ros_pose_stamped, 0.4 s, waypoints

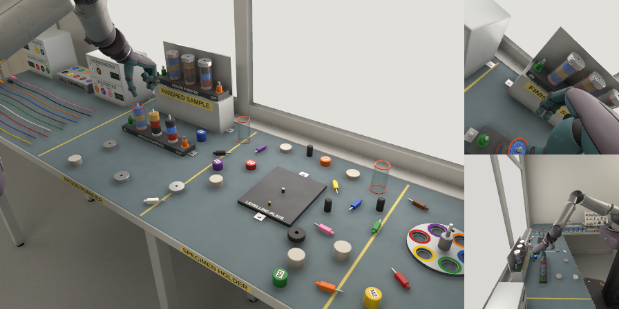R 614 299 146, 0 -2 -100, 97 22 0, 47, tips 15 16 124, 24 78 125, 6 77 125, -10 40 66, -22 39 59. Base. Camera 102 -804 665, 51 66 -55, 78 -63 -4
pose: {position: {x: 0.6141, y: 0.2985, z: 0.1460}, orientation: {x: 0.623, y: 0.782, z: -0.007, w: 0.007}}
gripper: {position: 0.0469}
thumb: {thumb_x: 0.0150, thumb_y: 0.0159, thumb_z: 0.1245}
index: {index_x: 0.0239, index_y: 0.0781, index_z: 0.1253}
middle: {middle_x: 0.0060, middle_y: 0.0775, middle_z: 0.1251}
ring: {ring_x: -0.0098, ring_y: 0.0404, ring_z: 0.0659}
little: {little_x: -0.0216, little_y: 0.0394, little_z: 0.0592}
base: {forward: 0.0000, left: 0.0000, turn_left: 0.000}

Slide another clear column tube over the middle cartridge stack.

pose: {position: {x: 0.6146, y: 0.2975, z: 0.1459}, orientation: {x: 0.623, y: 0.782, z: -0.007, w: 0.006}}
gripper: {position: 0.0470}
thumb: {thumb_x: 0.0152, thumb_y: 0.0153, thumb_z: 0.1245}
index: {index_x: 0.0239, index_y: 0.0783, index_z: 0.1253}
middle: {middle_x: 0.0060, middle_y: 0.0773, middle_z: 0.1250}
ring: {ring_x: -0.0099, ring_y: 0.0405, ring_z: 0.0661}
little: {little_x: -0.0209, little_y: 0.0394, little_z: 0.0586}
base: {forward: 0.0237, left: -0.0566, turn_left: -0.001}
